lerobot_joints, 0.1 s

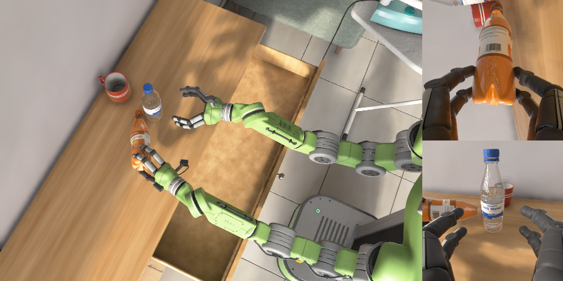R joints -12 28 54 44 15 -57 105, 831 -36 1052, 95 20 -24, 21 -98 0, 87, tips 18 -52 146, 18 50 146, -18 53 147, -18 -53 147. L joints 4 35 40 45 40 -51 -21, 872 179 1025, 95 -24 -20, -14 24 -96, 54, tips 18 37 146, 18 -33 146, -18 -31 146, -18 35 146. Torso joints 522. Camera 516 465 2359, 12 -31 -94, -90 -43 2
{"right_j1.pos": -12.3, "right_j2.pos": 27.6, "right_j3.pos": 53.6, "right_j4.pos": 43.9, "right_j5.pos": 15.0, "right_j6.pos": -56.9, "right_j7.pos": 105.3, "right_grip.pos": 69, "right_thumb_x.pos": 18.3, "right_thumb_y.pos": -52.2, "right_thumb_z.pos": 146.5, "right_index_x.pos": 18.4, "right_index_y.pos": 50.5, "right_index_z.pos": 146.2, "right_middle_x.pos": -18.4, "right_middle_y.pos": 53.0, "right_middle_z.pos": 146.7, "right_ring_x.pos": -18.4, "right_ring_y.pos": -52.7, "right_ring_z.pos": 146.7, "left_j1.pos": 4.3, "left_j2.pos": 34.5, "left_j3.pos": 39.8, "left_j4.pos": 45.1, "left_j5.pos": 39.9, "left_j6.pos": -51.4, "left_j7.pos": -21.4, "left_grip.pos": 43, "left_thumb_x.pos": 18.4, "left_thumb_y.pos": 37.4, "left_thumb_z.pos": 146.0, "left_index_x.pos": 18.4, "left_index_y.pos": -32.8, "left_index_z.pos": 146.4, "left_middle_x.pos": -18.4, "left_middle_y.pos": -30.5, "left_middle_z.pos": 145.9, "left_ring_x.pos": -18.4, "left_ring_y.pos": 34.9, "left_ring_z.pos": 145.9, "t1.pos": 522.3}

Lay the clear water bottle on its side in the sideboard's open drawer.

{"right_j1.pos": -12.3, "right_j2.pos": 36.5, "right_j3.pos": 45.3, "right_j4.pos": 37.5, "right_j5.pos": 12.5, "right_j6.pos": -48.8, "right_j7.pos": 103.0, "right_grip.pos": 67, "right_thumb_x.pos": 18.3, "right_thumb_y.pos": -50.1, "right_thumb_z.pos": 146.5, "right_index_x.pos": 18.4, "right_index_y.pos": 50.0, "right_index_z.pos": 146.3, "right_middle_x.pos": -18.4, "right_middle_y.pos": 49.7, "right_middle_z.pos": 146.8, "right_ring_x.pos": -18.4, "right_ring_y.pos": -49.4, "right_ring_z.pos": 146.8, "left_j1.pos": 8.7, "left_j2.pos": 31.3, "left_j3.pos": 43.9, "left_j4.pos": 47.8, "left_j5.pos": 46.0, "left_j6.pos": -58.4, "left_j7.pos": -20.6, "left_grip.pos": 31, "left_thumb_x.pos": 17.7, "left_thumb_y.pos": 7.2, "left_thumb_z.pos": 137.1, "left_index_x.pos": 20.4, "left_index_y.pos": 9.7, "left_index_z.pos": 127.4, "left_middle_x.pos": -16.4, "left_middle_y.pos": 8.6, "left_middle_z.pos": 131.6, "left_ring_x.pos": -16.4, "left_ring_y.pos": -6.0, "left_ring_z.pos": 130.0, "t1.pos": 522.5}
